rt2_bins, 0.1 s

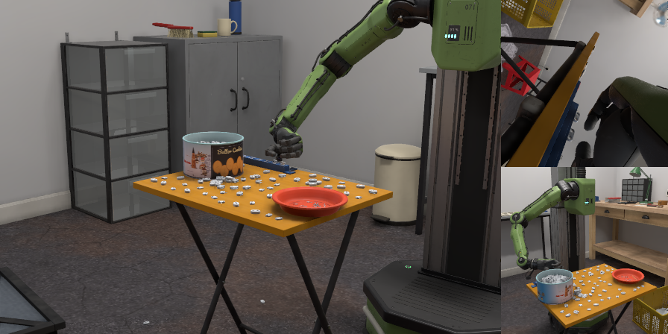R 345 -416 42, 100 2 -9, -1 100 4, 8, tips 17 31 106, 18 63 108, 6 44 72, -10 41 64. Base. Camera 1784 603 444, -77 -59 -24, -61 79 1

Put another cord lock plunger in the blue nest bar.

0 128 128 128 128 128 128 234 128 128 128 128 128 128 128 128 128 128 128 129 128 128 128
